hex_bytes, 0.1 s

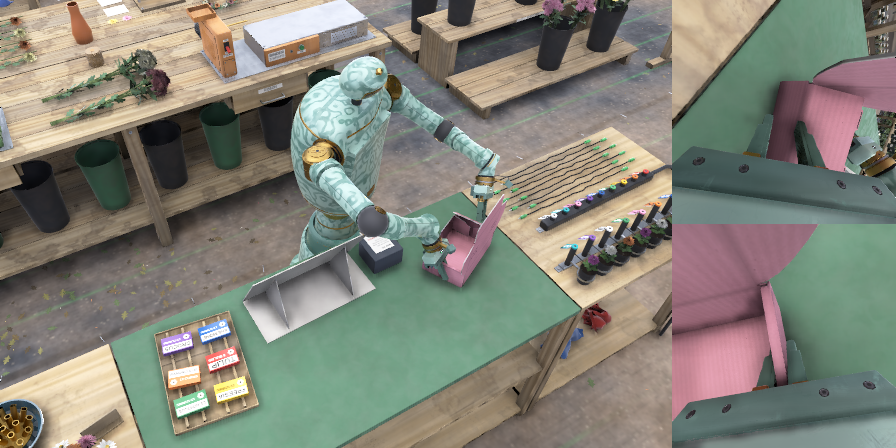R 372 1608 1250, 41 86 -31, -56 -3 -83, 9. L 521 1553 1474, -8 78 -62, -46 -58 -67, 31. Base. Camera 1632, -1 73 68, 100 1 0

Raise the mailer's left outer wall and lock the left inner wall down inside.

800800800800800800FFF7EB86982582F875800928800800800
